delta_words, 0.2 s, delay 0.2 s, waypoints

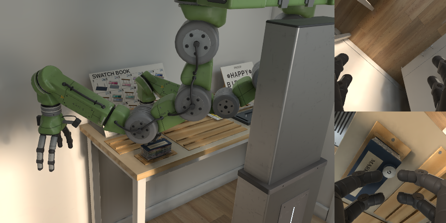R -57 648 1228, 2 100 6, -97 0 22, 19, tips 18 -17 131, 18 17 131, -18 17 131, -18 -16 130. L -338 567 946, 0 100 0, -13 0 -99, 126, tips 18 72 147, 18 -72 147, -18 -71 147, -18 71 147. Base. Camera 711, 2 39 92, 100 -4 0

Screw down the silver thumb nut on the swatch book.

R left 14 near 3 ccw 46 close 1t500500500i500500500m500500500r500501500 L right 0 cw 1t500500500i500500500m500500500r500500500 B500500500
